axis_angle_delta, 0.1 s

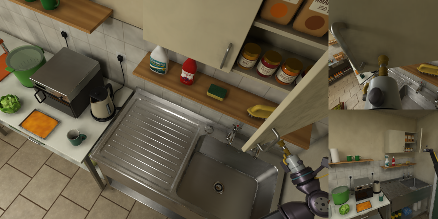R 312 -882 835, 99 8 9, 8 -100 0, 40. Camera 151 -397 1465, 49 -23 -84, -32 -94 7

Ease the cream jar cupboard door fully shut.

position: 2.2 0.2 0.4
